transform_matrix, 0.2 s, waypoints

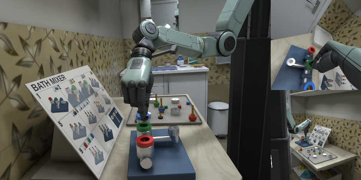R 675 -193 140, -1 0 -100, 95 30 -1, 0, tips 19 47 148, 22 68 150, 8 54 75, -14 52 68. Base. Camera 1104 140 337, -75 -62 -23, -63 78 -7
matrix: -0.305 0.952 -0.007 0.675 0.952 0.305 0.001 -0.193 0.003 -0.006 -1.000 0.140; gripper: 0.000; thumb: 0.019 0.047 0.148; index: 0.022 0.068 0.150; middle: 0.008 0.054 0.075; ring: -0.014 0.052 0.068
base: 0.000 0.000 0.000

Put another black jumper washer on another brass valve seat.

matrix: -0.303 0.953 0.002 0.679 0.953 0.303 -0.002 -0.193 -0.002 0.001 -1.000 0.133; thumb: 0.020 0.053 0.146; index: 0.023 0.061 0.148; ring: -0.014 0.051 0.068
